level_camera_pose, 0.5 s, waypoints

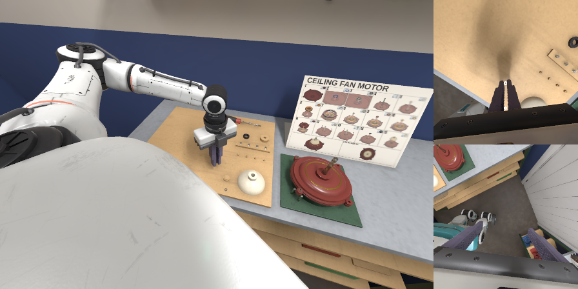R 401 98 -236, 0 100 0, 65 0 -76, 128. L -3 475 373, 0 100 0, 87 0 49, 9. Base. Head 49 46. Camera 528, 0 72 70, 100 0 0
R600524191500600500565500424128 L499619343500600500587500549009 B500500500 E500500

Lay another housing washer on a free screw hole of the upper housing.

R600525191 L545606327500600500587500549006 E499500
